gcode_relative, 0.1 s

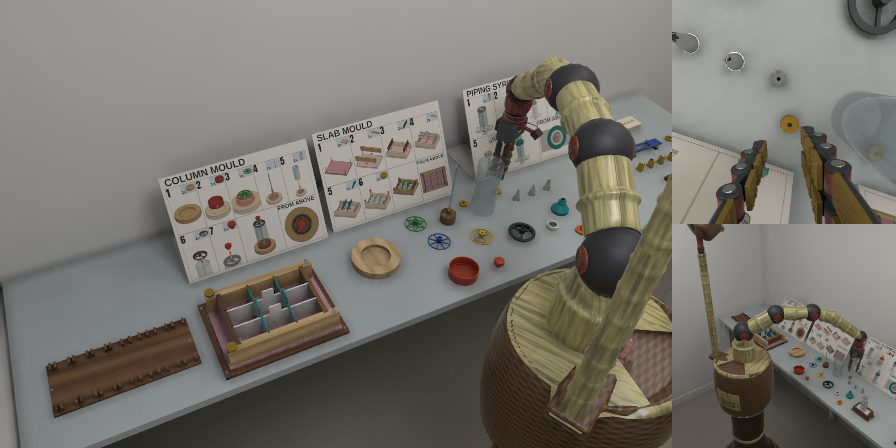R 513 -608 89, -1 5 -100, 2 100 5, 35. Base. Camera -61 899 1317, 46 -56 -69, -77 -64 0

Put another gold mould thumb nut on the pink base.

G91 G1 X-0.8 Y-0.5 Z-2.5 A-0.2 B-0.2 C0.3 S34.8
